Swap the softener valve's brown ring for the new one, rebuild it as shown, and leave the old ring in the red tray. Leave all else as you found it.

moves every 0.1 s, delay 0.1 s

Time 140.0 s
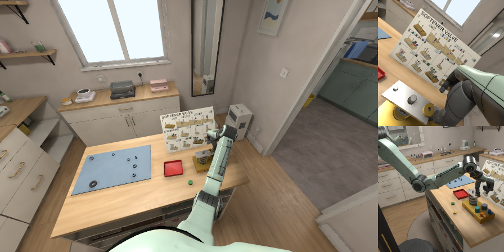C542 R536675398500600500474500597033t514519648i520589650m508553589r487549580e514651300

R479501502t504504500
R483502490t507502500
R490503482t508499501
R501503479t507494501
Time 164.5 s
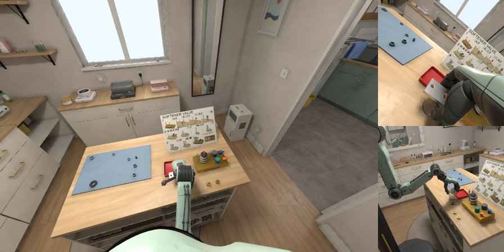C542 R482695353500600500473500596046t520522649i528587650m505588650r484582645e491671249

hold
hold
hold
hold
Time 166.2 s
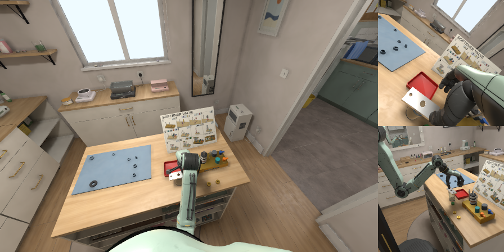C542 R491676359500600501473499596066t519513649i527599651m505599650r484599645e493669262

R538482530
R539488531
R540492532
R540496533
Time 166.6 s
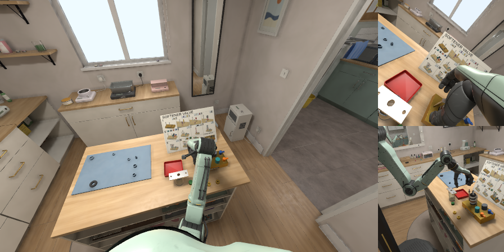C542 R507668372500600500473500596066t519513649i527599651m505599650r484599645e499664280

R538500531
R529506524
R518509515
R507507507
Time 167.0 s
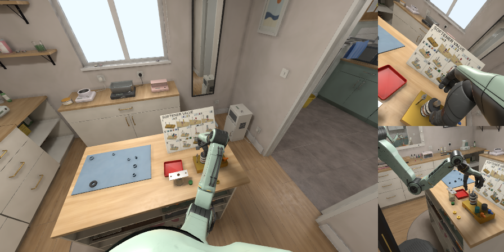C542 R522669383500600499473501596066t519513649i527599651m505599650r484599645e507659291

R501503503
hold
hold
hold
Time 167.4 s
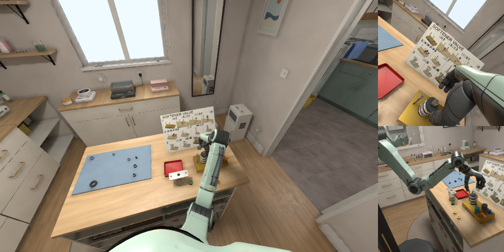C542 R523670384500600500473500596066t519513649i527599651m505599650r484599645e508658291

R500515502
R500528502
R500538501
R500541502500501500500
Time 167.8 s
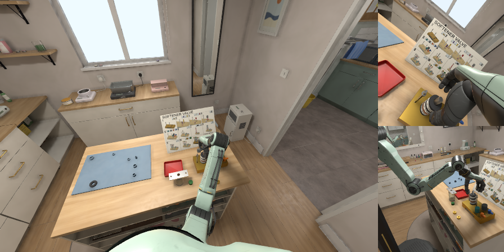C542 R523677384500600500473500596066t519513649i527599651m505599650r484599645e507659289

R500536502
R500526502
R500515501
hold
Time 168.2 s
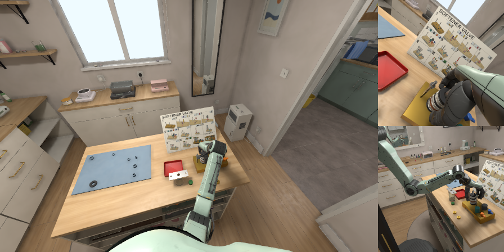C542 R523691384500600500474500597066t519513649i527599651m505599650r484599645e505662284

hold
hold
Rt500503500m500498500r500498500
Rt500507500i500496500m500495500r500495500
Rt500510500i500493500m500491500r500492500
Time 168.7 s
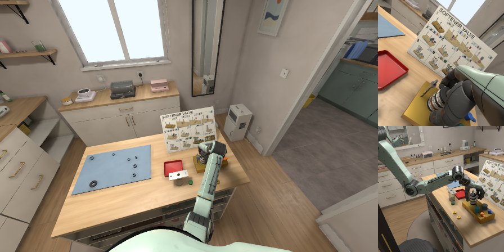C542 R523691384500600500474500597064t519515649i527599651m505598650r484598645e505662284

Rt500511500i500490500m500490500r500490500
Rt500510500i500489500m500489500r500489500
Rt500510500i500489500m500490500r500489500
Rt500498500m500495500r500495500
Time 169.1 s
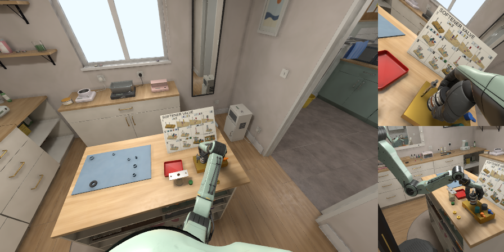C542 R523691384500600500474500597039t520527649i527586651m505585650r484585645e505662284

Rt500500499i500497499m500499499r500495500
Rt500508498i500496499m501498499r500496500
Rt501516497i500494498m501498499
Rt501518497i500492498m500496499
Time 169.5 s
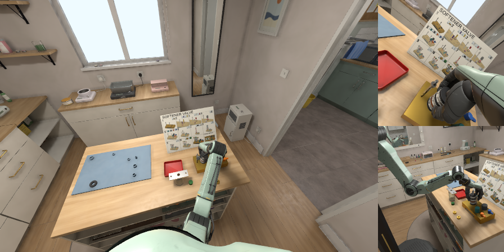C542 R523691384500600500474500597037t519527649i527583650m505583650r484578645e505662284

Rt501516497
R500500502i499490498m500494499r500499500
R500494502m500493498
R500486502
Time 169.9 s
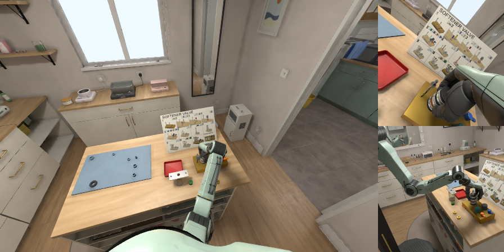C542 R523690384500600500474500597036t519529649i527583650m505584650r484577645e505662284

R500480502
R500478502
R500486502
hold
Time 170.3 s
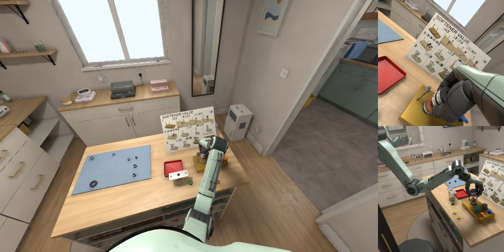C542 R523681384500600500474500597035t519529649i527583650m505583650r484577645e506661286

hold
hold
R499491501
R500479501500501500500
R502465502500505500500
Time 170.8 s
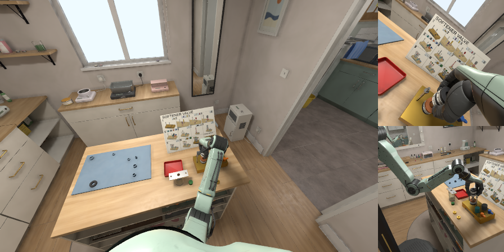C542 R523679384500600500474500597035t519529649i527583650m505583650r484577645e506660287

R505457500499510500500
R515460494499514500500
R527470488500516500500
R538489483500517500500
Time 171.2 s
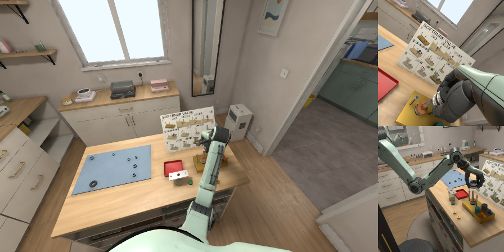C542 R527662383500600500488500599035t519529649i527582650m504583650r484577645e508657293

R543507481499518500500
R542522481499518500500
R539530483500518500500
R535535485500518500500
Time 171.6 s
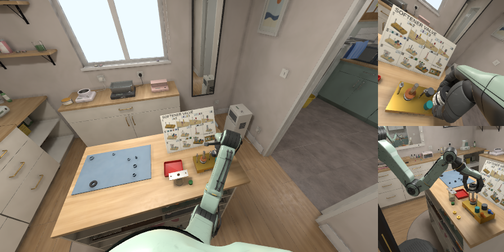C542 R544662375500600500514500599035t519529649i527582650m504583650r484577645e511659287

R532539486499518499500
R529543487499518499500
R526546488500519499500
R521549490500519499500
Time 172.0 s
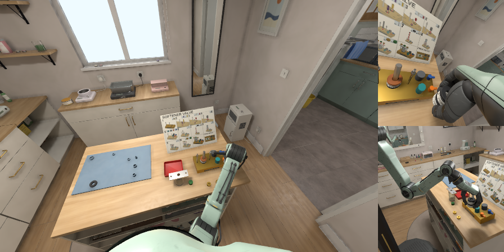C542 R559678368499600500541501591035t519529649i527582650m504583650r484577645e510663278

R517550493500518499500
R512550495500517499500
R507547497500515499500
R503536500500510499500
